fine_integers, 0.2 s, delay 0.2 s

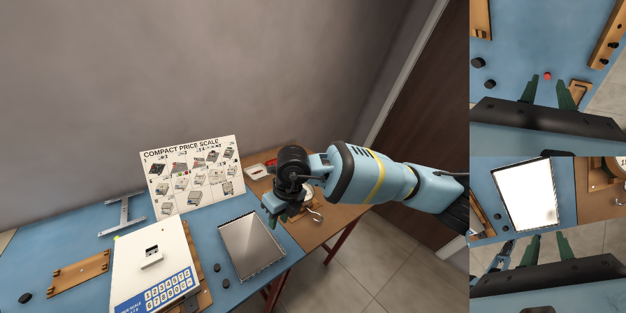R 407 -116 185, 1 0 -100, 51 -86 0, 33. L 127 527 58, -1 0 -100, -86 -51 1, 36. Base. Camera 117 3 602, 84 3 -55, 3 -100 0
40747,-11638,18509,-30300,-8266,-93,3329,12704,52662,5807,27226,-15527,-93,3560,0,0,0

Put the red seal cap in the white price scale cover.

40773,-11637,18526,-30304,-8266,-94,3277,12138,53421,4065,27231,-15528,-117,3560,-5,0,3
